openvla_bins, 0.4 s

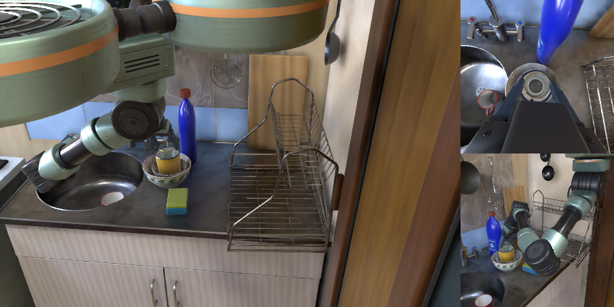R -204 -25 1331, 13 45 88, 98 6 -18, 55. Camera 809, 0 -85 -52

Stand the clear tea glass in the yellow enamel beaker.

128 137 134 128 128 128 158
